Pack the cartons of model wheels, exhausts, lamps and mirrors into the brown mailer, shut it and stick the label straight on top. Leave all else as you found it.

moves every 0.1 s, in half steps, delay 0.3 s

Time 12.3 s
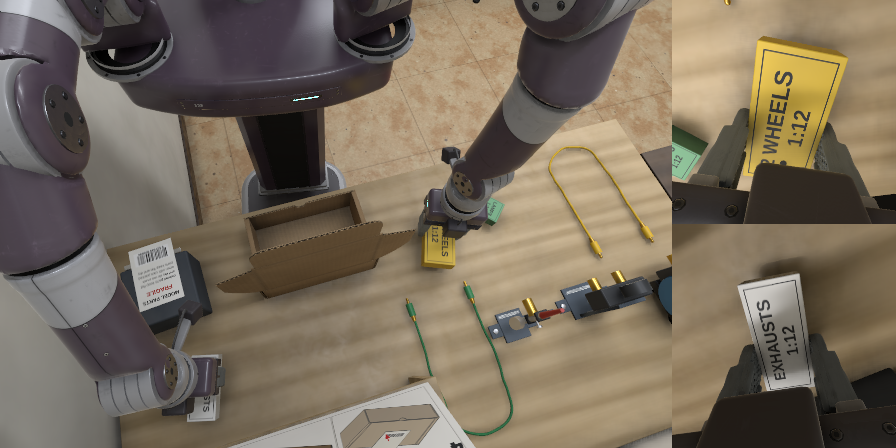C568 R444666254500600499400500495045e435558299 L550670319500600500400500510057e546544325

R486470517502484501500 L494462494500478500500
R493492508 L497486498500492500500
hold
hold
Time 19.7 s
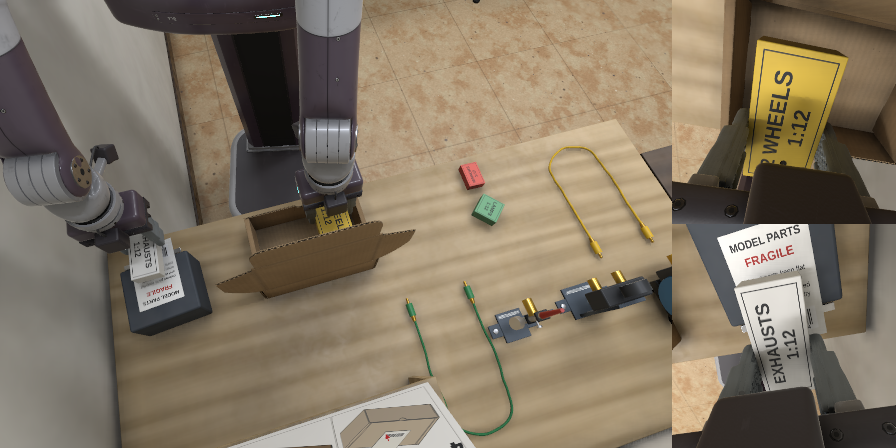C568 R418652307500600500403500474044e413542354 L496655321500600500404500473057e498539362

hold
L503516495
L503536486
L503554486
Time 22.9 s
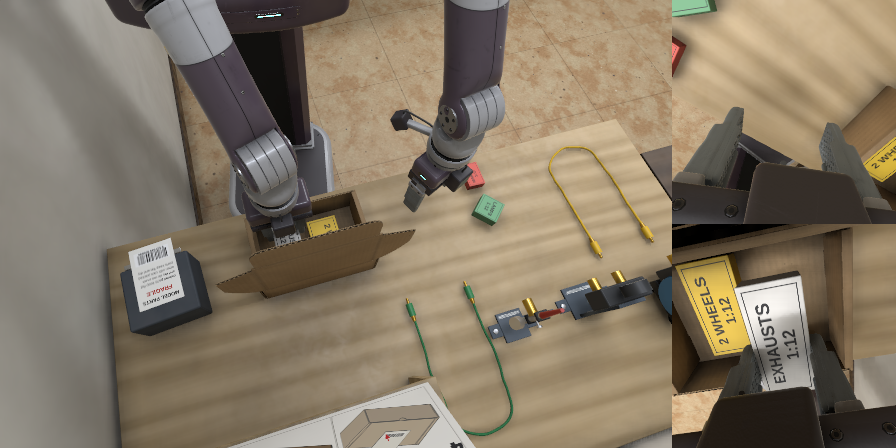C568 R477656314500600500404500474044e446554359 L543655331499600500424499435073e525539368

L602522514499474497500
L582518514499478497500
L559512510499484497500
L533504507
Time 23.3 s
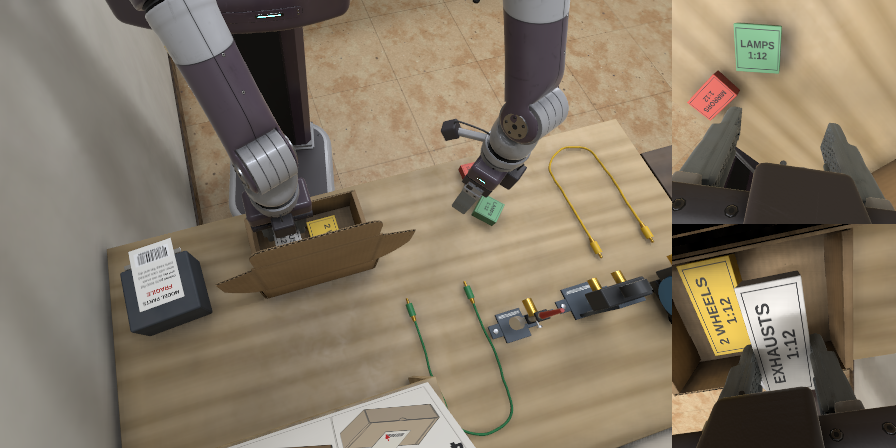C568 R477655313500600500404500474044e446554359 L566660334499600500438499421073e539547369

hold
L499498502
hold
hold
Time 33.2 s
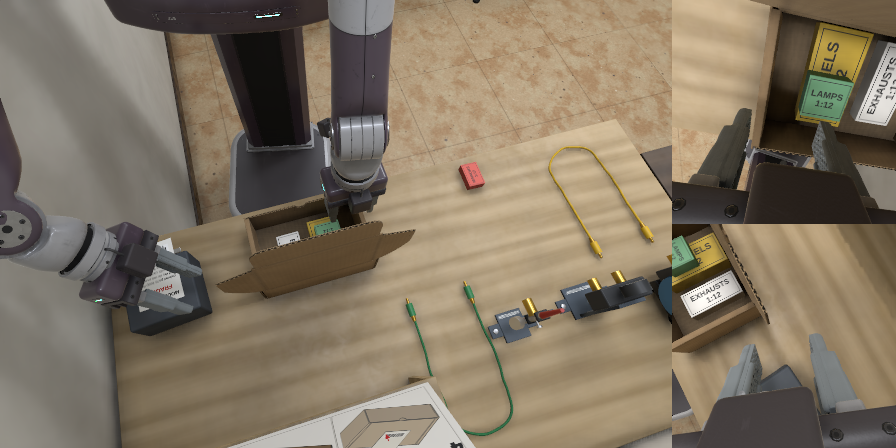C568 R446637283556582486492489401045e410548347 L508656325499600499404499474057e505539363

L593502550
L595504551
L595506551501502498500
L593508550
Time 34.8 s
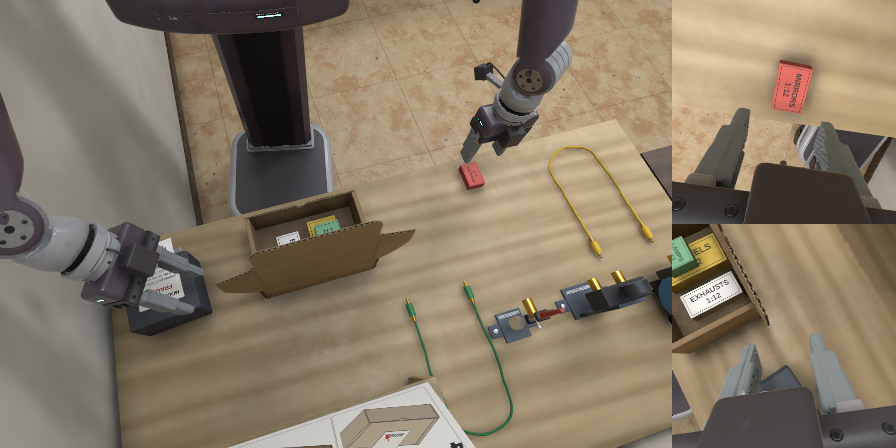C568 R446637283555582486492489401045e410548347 L574663357499600500403499476060e548545381

L497498501
hold
hold
hold
L497514494
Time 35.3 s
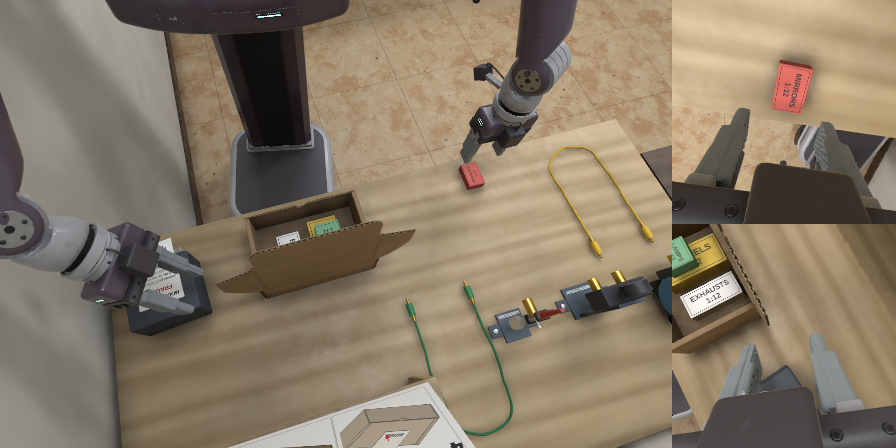C568 R446637283555582486492489401045e410548347 L573663357500600500403500476060e548545381

L497532485
L498546483
L500548484
L499542490
L497534496
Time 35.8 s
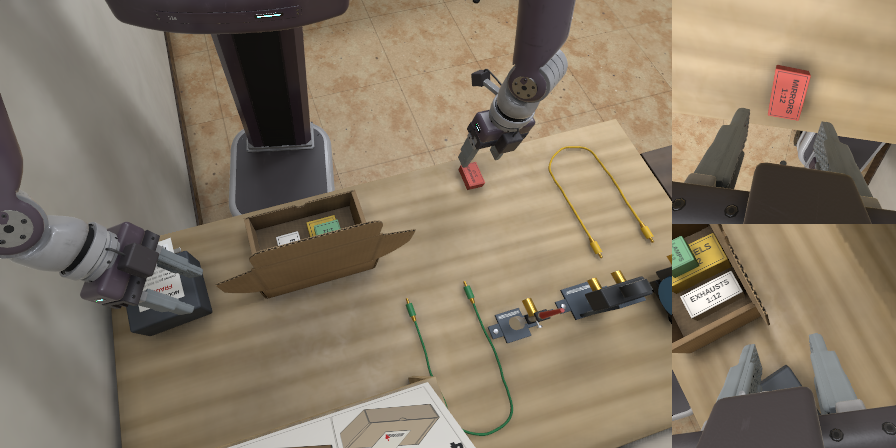C568 R446637283555582486492489401045e410548347 L573667356500600500403500476060e548548379

L497522501
L499512502
L499504502
hold
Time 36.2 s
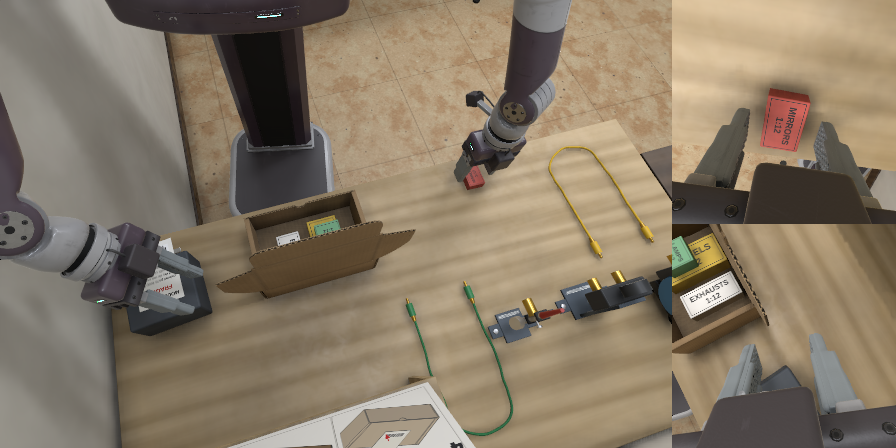C568 R446637283555582486492489401045e410548347 L573676353500600500403500476060e550557376

hold
L499498502500502500469
hold
hold
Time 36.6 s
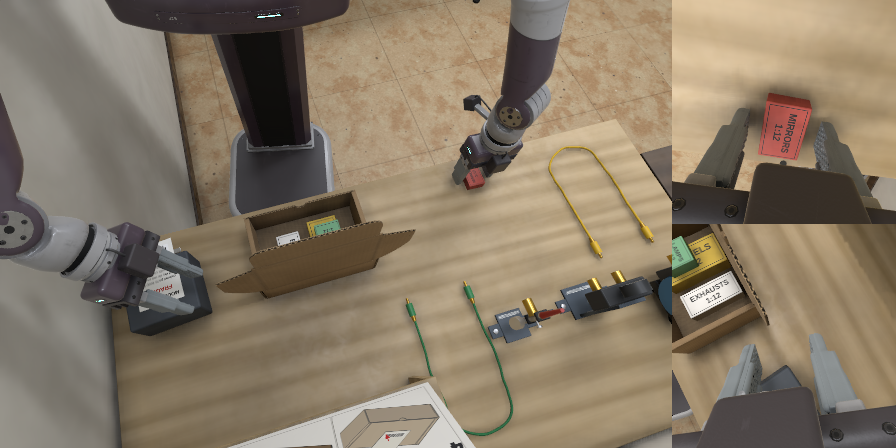C568 R446637283555582486492489401045e410548347 L573678353500600500403500476060e551558376

hold
hold
L497496501500500500492
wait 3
L480480495
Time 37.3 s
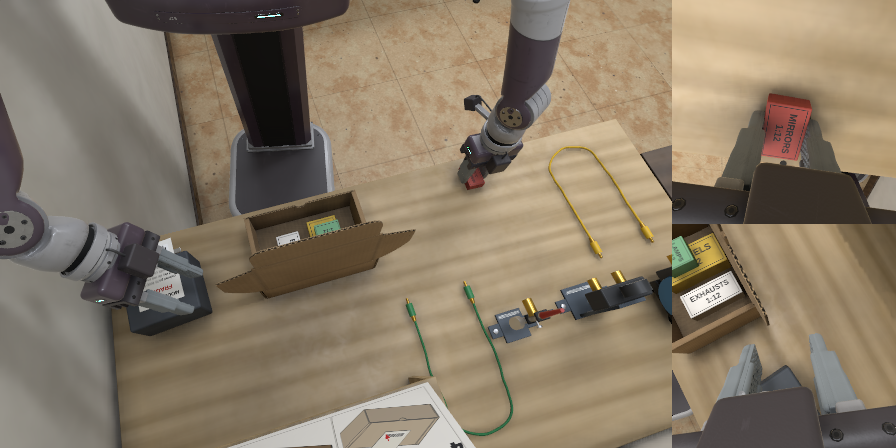C568 R446637283555582486492489401045e410548347 L573678353499600500403499477034e551558376

L458460485
L438442479500498500500
L427436475500498500500
L418440470
L412448469
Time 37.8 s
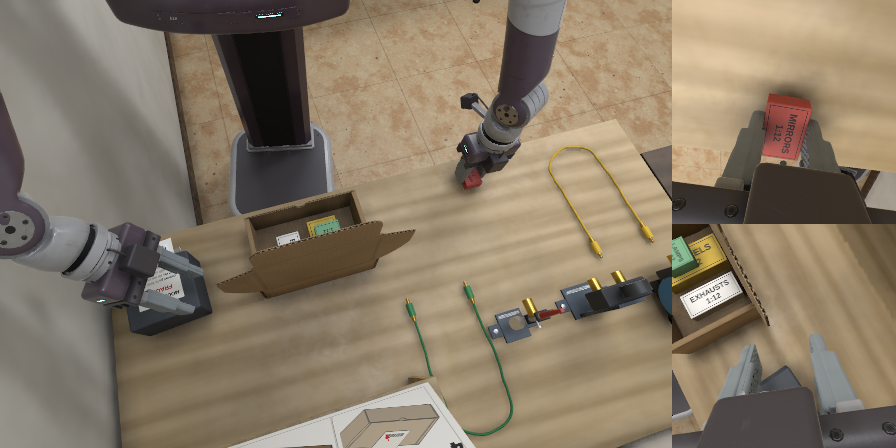C568 R447637283555582486492489401045e410548347 L569675351500600500403500477034e547554375

L407460466
Re500502500 L405472465e441474474
L401482463499498502500
L400490462
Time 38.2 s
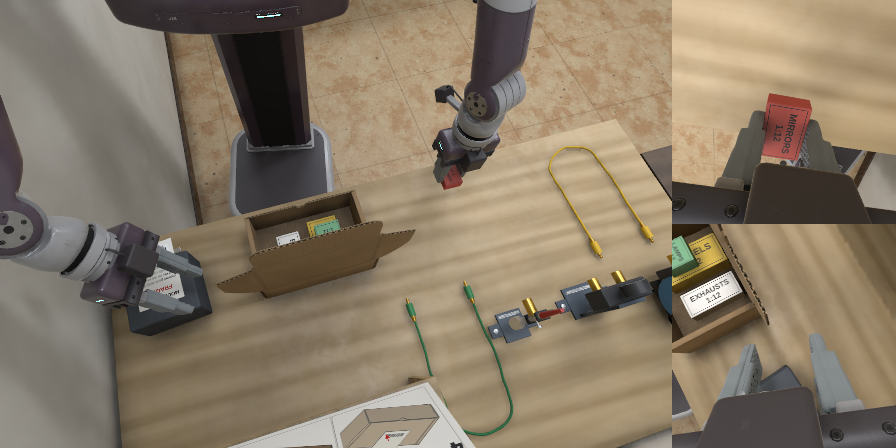C568 R446637283555582486492489401045e410548347 L553662345501600500403501476034e535543372

L397494463
L397494463
L400494462
L400494462499498502500
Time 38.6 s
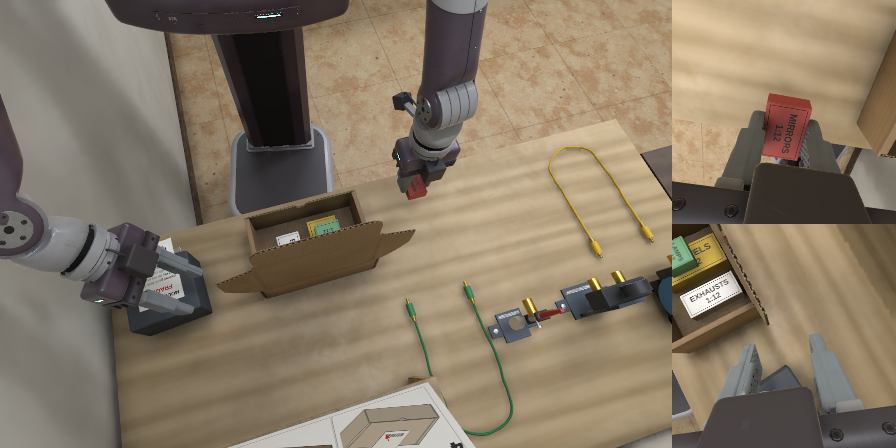C568 R446637283555582486492489401045e410548347 L534659337501600500403501475034e522538367

L399494464
L400494462
L399494464
L401494463
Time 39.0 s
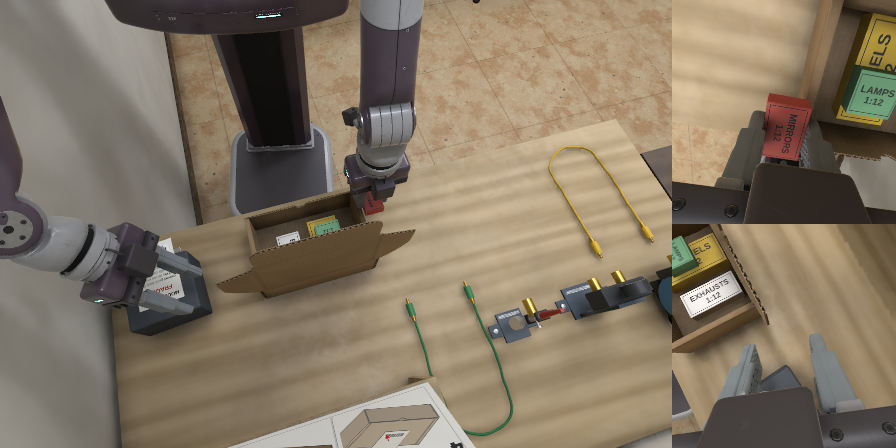C568 R446637283555582486492489401045e410548347 L513658329501600500403501475034e508539363

L403494464
L405494465499498502500
L422494472
L446496481
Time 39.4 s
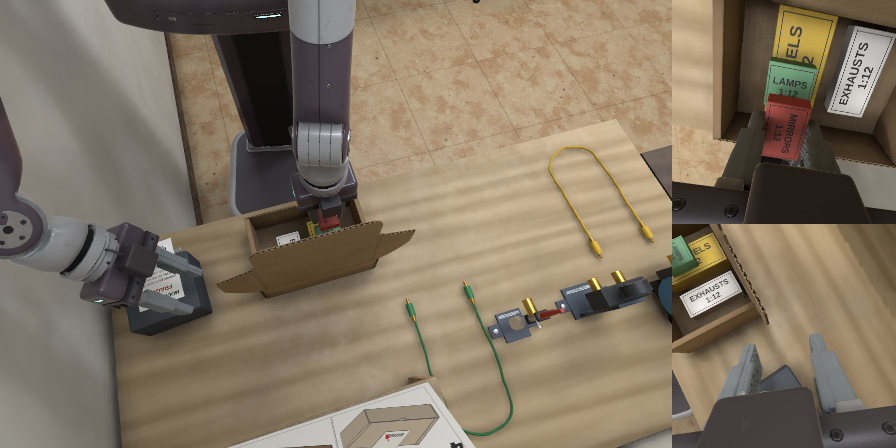C568 R446637283555582486492489401045e410548347 L492657321501600500403501474034e495541361

L471498491
hold
hold
hold
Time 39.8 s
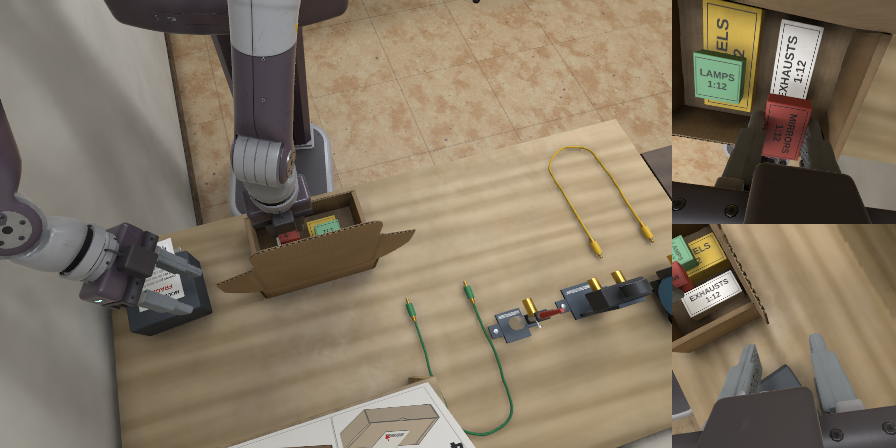C568 R446637283556582486492489401045e410548347 L476656315501600500404501473034e485544359

hold
hold
L503498502
hold
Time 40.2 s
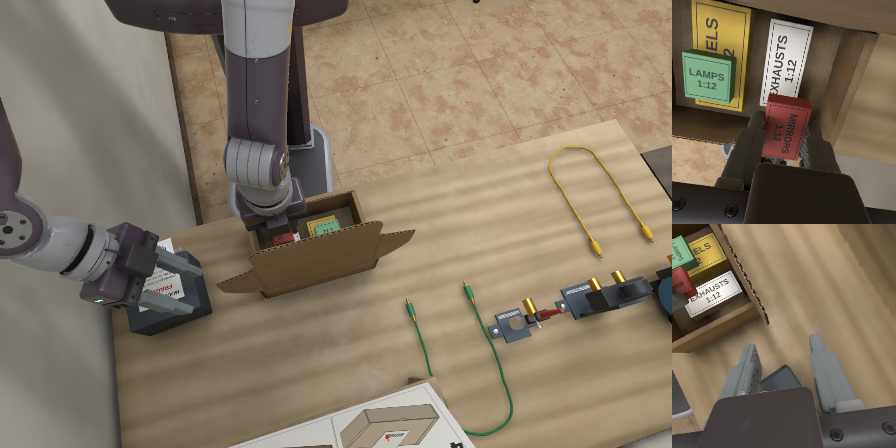C568 R446637283556582486492489401045e410548347 L475656314500600500404500473034e485545359

hold
hold
L501520494
L503542486
L505556487
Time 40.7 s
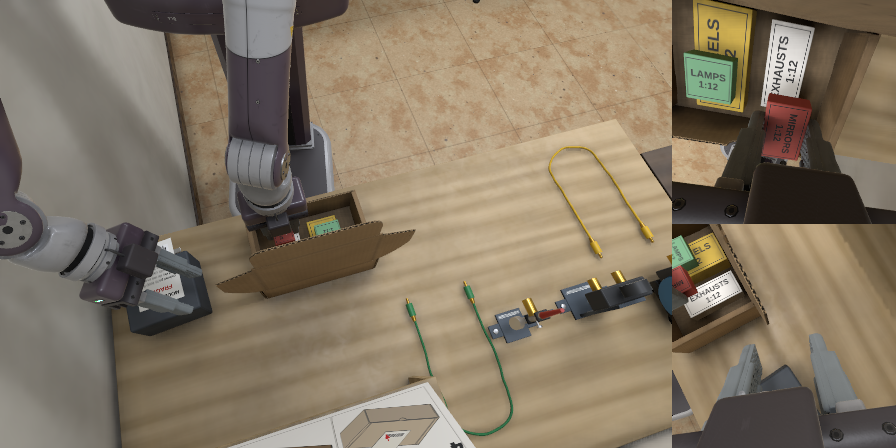C568 R446637283556582486492489401045e410548347 L476656314501600500404500473034e485545359

L505560491499502502500
L503550495
L502534497
L500516500
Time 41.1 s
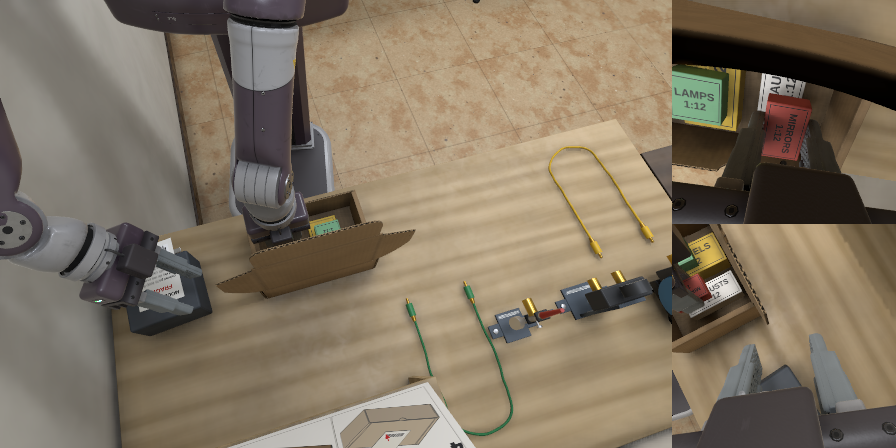C568 R446637283556582486492489401045e410548347 L476665312501600500404501473034e485552355

hold
L501498503
hold
L501498503500498500511
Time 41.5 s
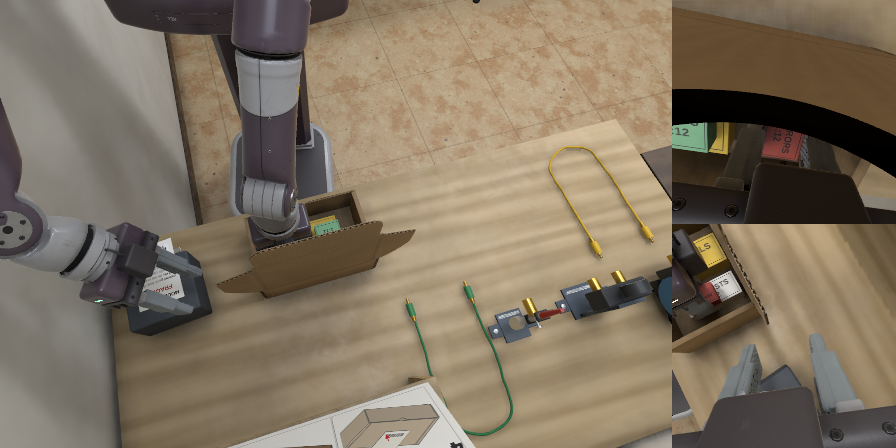C568 R446637283556582486492489401045e410547347 L476672311500600500403500474034e485558353

hold
L499498502500500500500
hold
L501494503
L502468505
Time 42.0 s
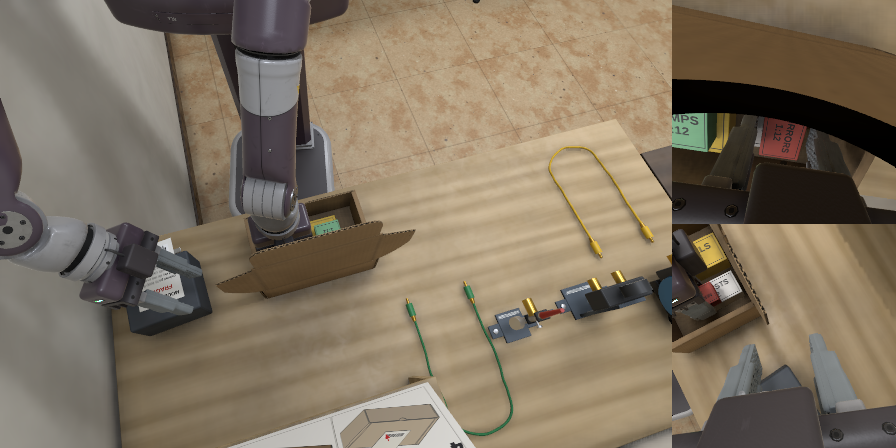C568 R446637283556582486492489401045e410548347 L476672311500600500404500473045e485558353

L502438508
L511416513494504499500
L526416519489510496500
L547436522482516492500
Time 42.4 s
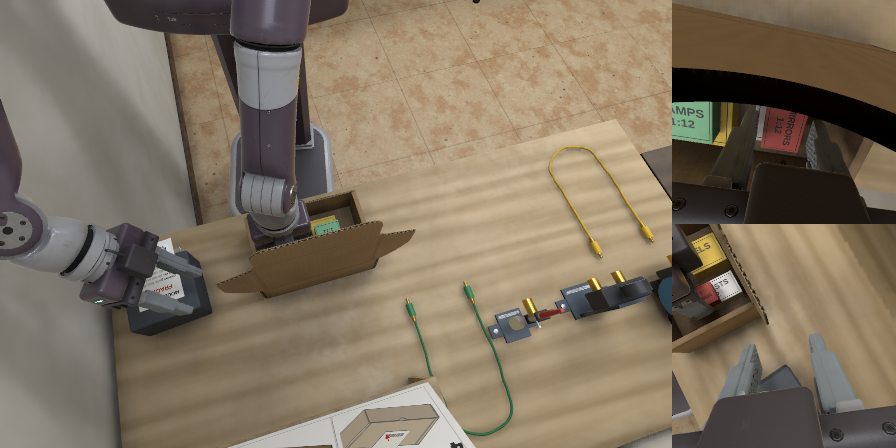C568 R446637283556582486492489401045e410548347 L476668311500600500404500474045e485556354

L565462523476522489500
L572476522474524485500
L572478522474524481500
L567476519475524479500
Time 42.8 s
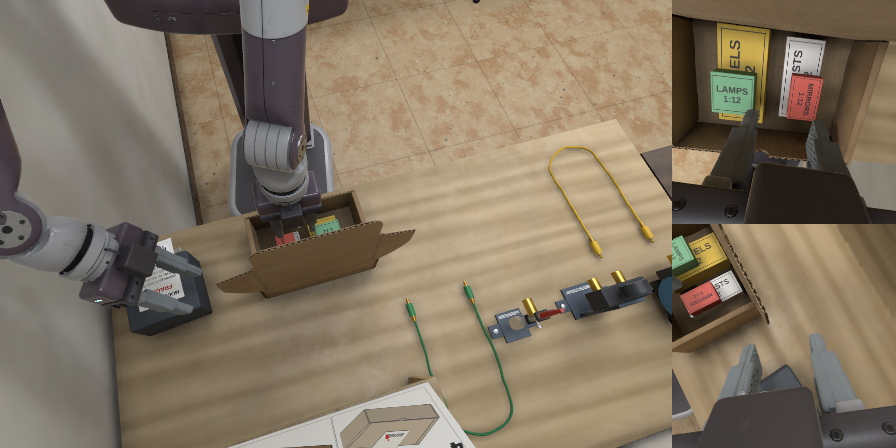C568 R446637283556582486492489401045e410548347 L483653315503599489402501482045e488541361

L564476517476522477500
L563478515476520473500
L559480513478518469500
L557480509481516469500
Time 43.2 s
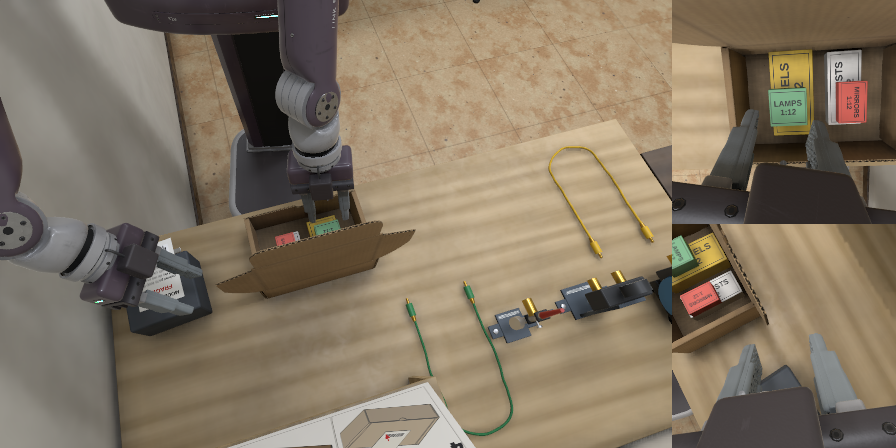C568 R446637283556582486492489401045e410548347 L498649319511595470401511499045e494534371

L557480504484516468500
Re498502499 L561480502491520475500e517508530
Re498502499 L564480501500524484500e526484503
L561482497509530496500
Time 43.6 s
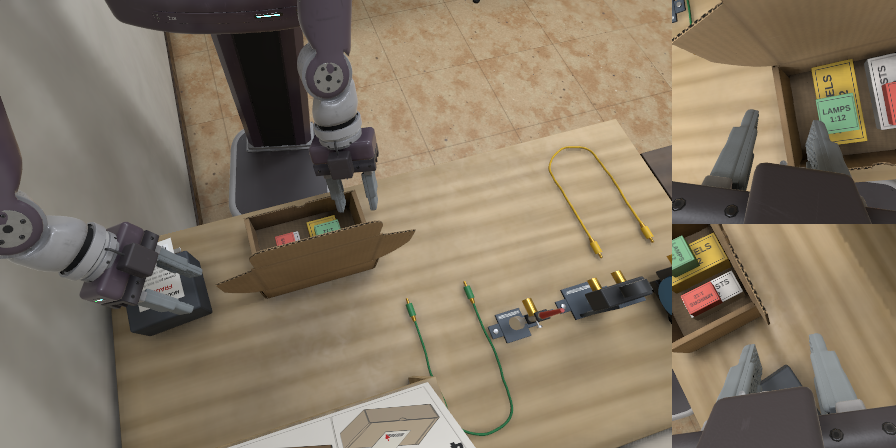C568 R446637283556582486492489401045e410548347 L510645321524586454406532509045e497540388

L553484495515532506500
L546486491517532510500
L542486487516532512500
L539488483513534514500
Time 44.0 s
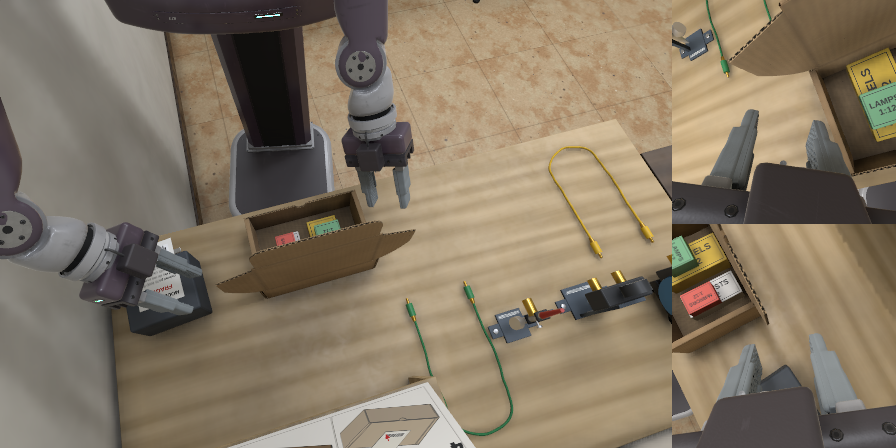C568 R446637283556582486492489401045e410548347 L522642321521585451412538528045e503538391

L537488479510536515500
L533490477506536515500
L530490475503534515500
L526488473503534515500
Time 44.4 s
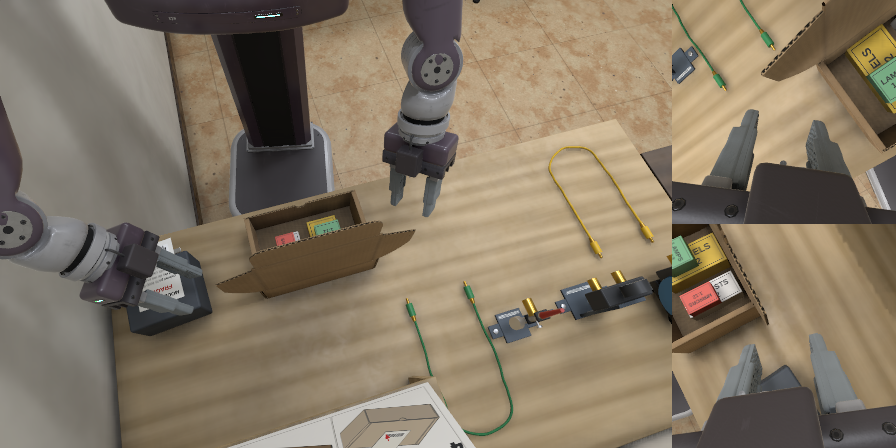C568 R446637283556582486492488401045e410548347 L531639318501591458419525553045e515529380

L522490473501534514500
L515492477499528513500
L510494483497520510500
L505494491497512505500
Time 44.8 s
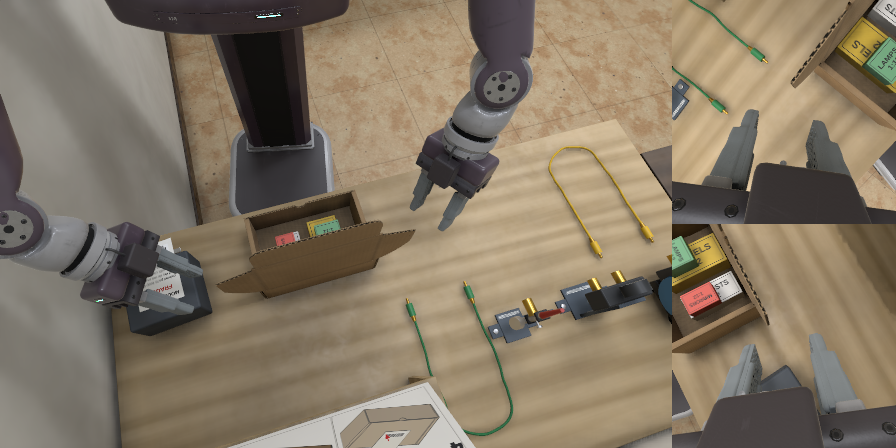C568 R446637283555582486492488401045e410548347 L537638312480591464433514573045e526531374

hold
hold
L499498502
hold
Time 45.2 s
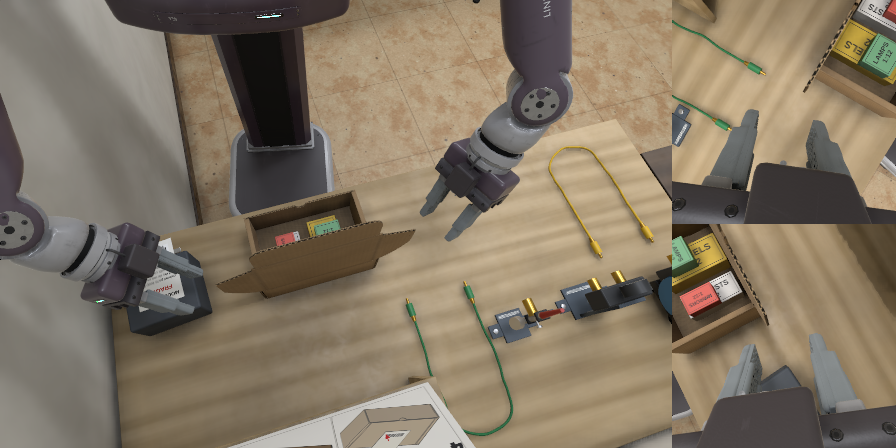C568 R446637283555582486492489401045e410548347 L539637309469589466443511581045e532536371

hold
L497498501
L496498500
hold
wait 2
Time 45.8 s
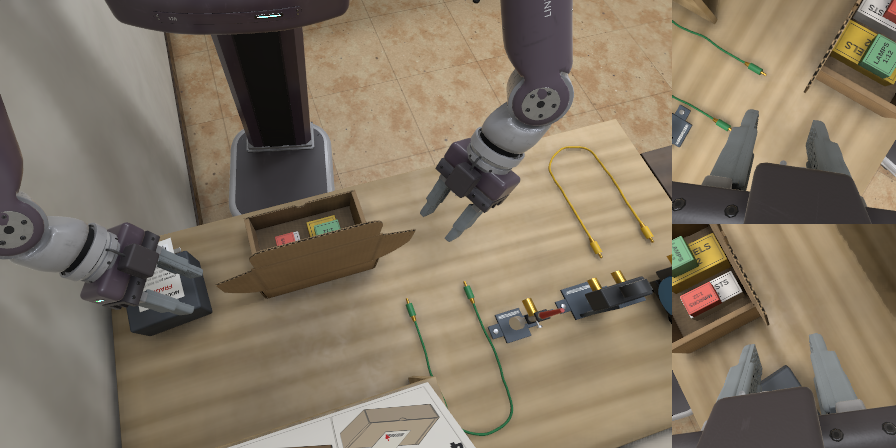C568 R446637283555582486492489401045e410548347 L539637309470589466442511581045e532536371

R503498504502492501497 L495498502503508499496
R507500504505484503493 L488498500506516501493
R511500504508476502500 L483500497509524500500
R515500506510470503492 L479502497511530501492
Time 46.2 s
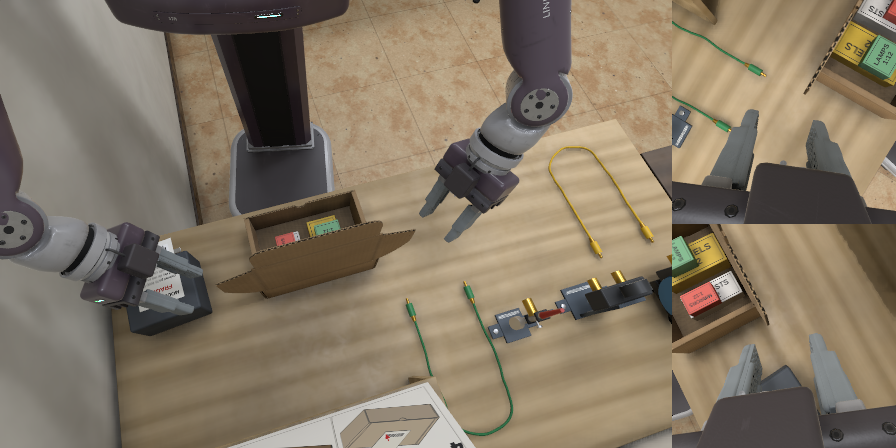C568 R446637283555582486492489401044e410548347 L538637309469589466443511581045e532536371

R525504509509470505500 L471504495511530501500
R533508511509472505494 L463502493509528500494
R533510514507476504500 L458502493507522499500
R527508513506484501500 L463500493506516501500
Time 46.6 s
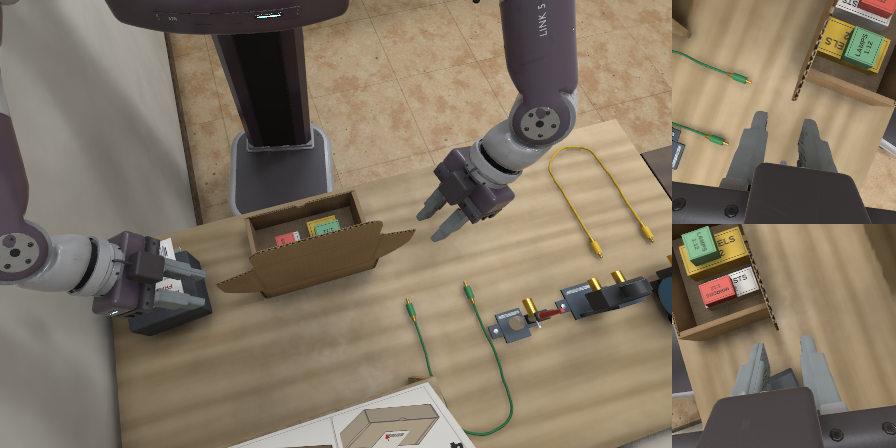C568 R449637284554584502511495401030e411554344 L535638308463591479459505591030e531539367

R516504509503492499500 L474500497
R506500506 L489498499500504500500
hold
R498498503500500500476 L501498503500500500476
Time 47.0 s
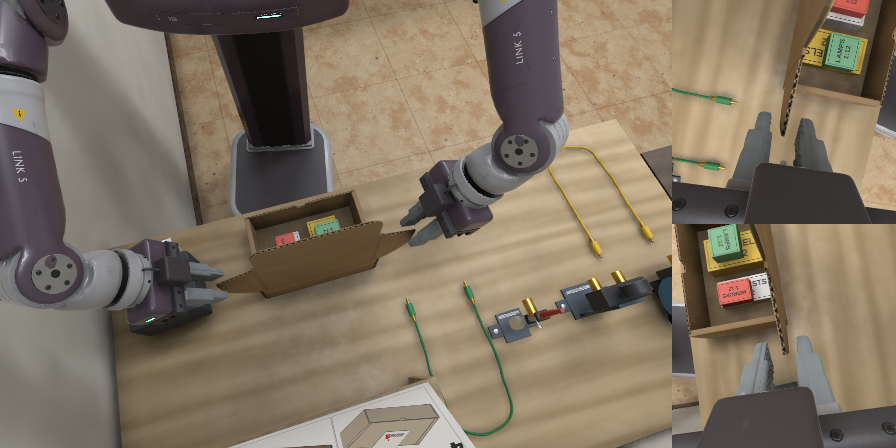C568 R456639286551585514526500403024e416564342 L527638306461591489473500596024e528542363

R499498502
R499498502 L499498502
hold
hold
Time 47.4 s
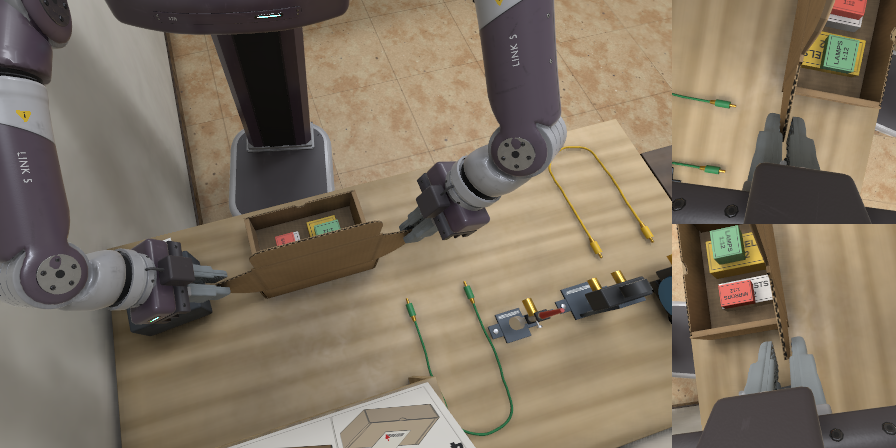C568 R456639286551585514527500404003e417565342 L527639306461591490473499596002e528543362

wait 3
Re498506499 Le502494492
R499498506498506499500 L497498505497494501500
R499498511497516498500 L494500510496484500500
R498498520495526497500 L491498516496474500500
R498500524495532497500 L489498519495466502500
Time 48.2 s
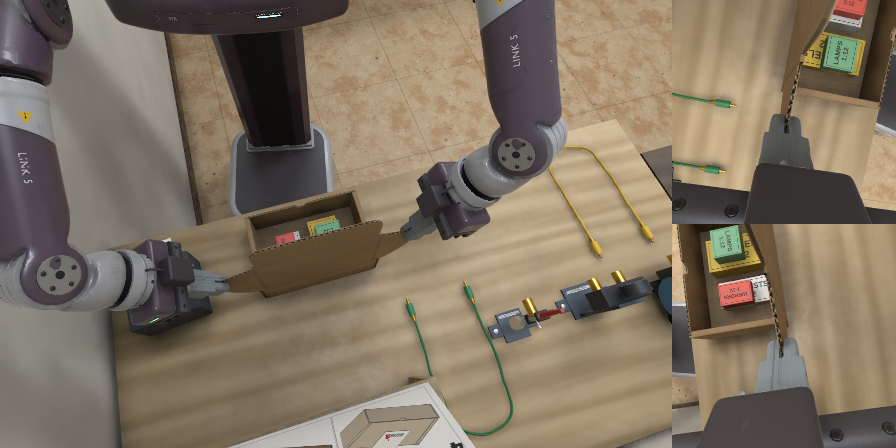C568 R456639286551585514526500404002e417566342 L527638306461591490473499596002e528542362

R500500525496536495500 L487500520495462502500
R500500525496536495500 L487498520495462502500
R500500525496536495500 L485500519495464502500
R501500526496538495500 L485500519493462501500
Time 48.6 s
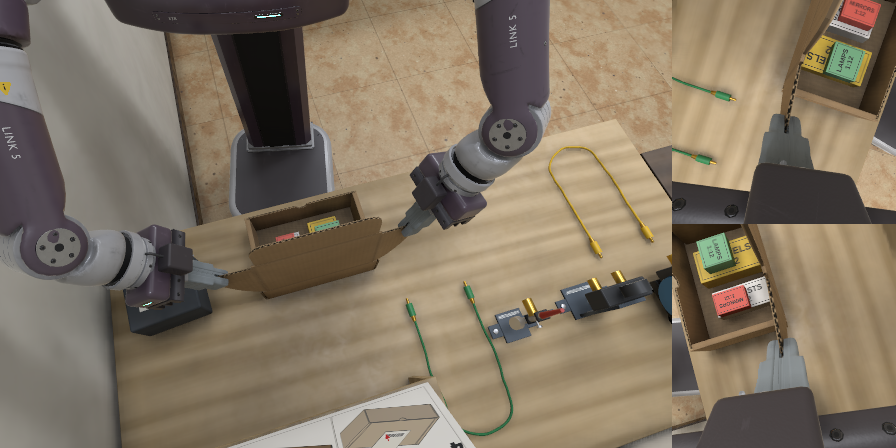C568 R456640288554584502509496400002e416553345 L526639308464591480457503590002e527536365

R503500527496538495500 L484500521492462502500
R503500527496536495500 L484500521494464503500
R504502525496536495500 L483502518495464502500
R506504522497536496500 L482502515496464503500
